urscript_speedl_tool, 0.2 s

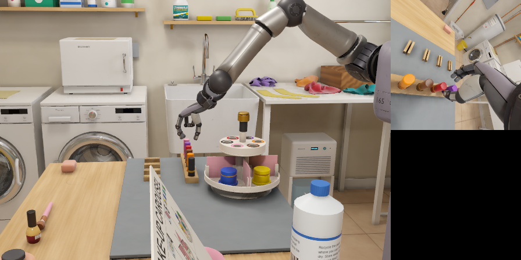R -18 371 1323, 0 100 0, -90 0 43, 31, tips 12 17 104, 20 61 105, 5 61 105, -8 34 56. Base. Camera 486, 0 26 97, 100 -1 0

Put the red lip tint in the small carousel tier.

speedl(in_tool([0.003, 0.001, 0.035, 0.00, 0.00, 0.00]), a=5)
rq_move(156)
set_thumb([0.000, 0.000, 0.000])
set_index([0.000, 0.000, 0.000])
set_middle([0.000, 0.000, 0.000])
set_ring([0.000, 0.000, 0.000])
set_base([0.000, 0.000, 0.00])
